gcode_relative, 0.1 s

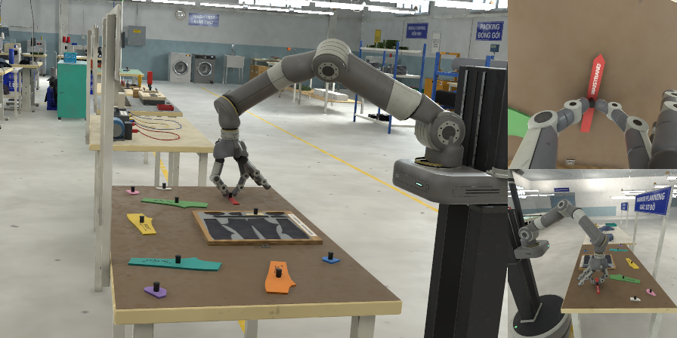R 591 -363 32, -7 -1 -100, -99 -11 7, 9, tips 0 -18 175, 30 119 162, 0 15 177, -30 119 162. Base. Camera 1218 1760 524, -31 -93 -19, -95 30 6

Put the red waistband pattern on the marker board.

G91 G1 X0.0 Y0.0 Z3.8 A0.0 B0.0 C0.0 S0.0
M100 (index) 0.0 -2.6 2.1
M100 (ring) 0.0 -2.6 2.1
